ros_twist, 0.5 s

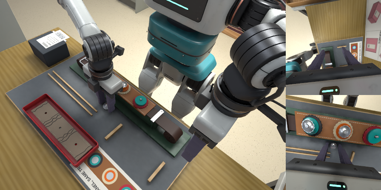R 470 -17 29, 0 0 -100, 3 100 0, 40. L 470 309 202, 0 0 -100, 100 -3 0, 74. Base. Camera 703 304 602, -50 -35 -79, -65 76 7

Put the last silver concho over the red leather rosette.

right_twist: {linear: {x: 0.000, y: 0.000, z: -0.007}, angular: {x: 0.00, y: 0.00, z: 0.00}}
right_gripper: {position: 0.019}
left_twist: {linear: {x: 0.000, y: 0.000, z: 0.000}, angular: {x: 0.00, y: 0.00, z: 0.00}}
left_gripper: {position: 0.074}
cmd_vel: {linear: {x: 0.000, y: 0.000}, angular: {z: 0.000}}
